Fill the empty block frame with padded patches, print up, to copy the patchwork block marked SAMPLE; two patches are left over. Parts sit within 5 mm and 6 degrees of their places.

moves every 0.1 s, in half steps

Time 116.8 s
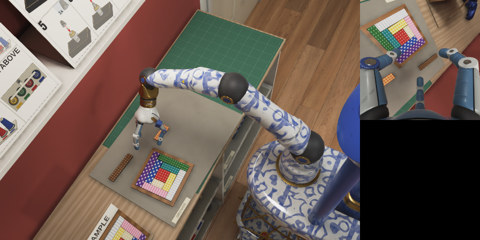C560 R442820413481581445402481506088t500448646i545526646m455526646e522743413

hold
R500500500
hold
hold
hold
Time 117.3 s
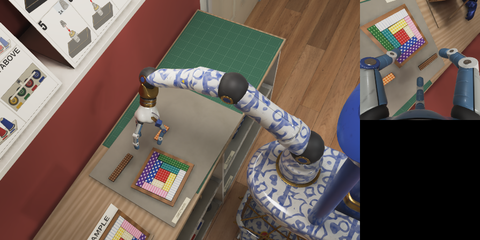C560 R442820413481581445402481506088t500448646i545526646m455526646e522743413

hold
hold
hold
hold
hold
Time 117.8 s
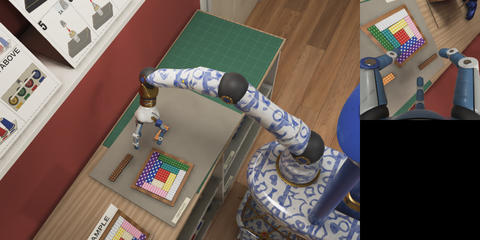C560 R442820413481581445402481506088t500448646i545526646m455526646e522743413

done
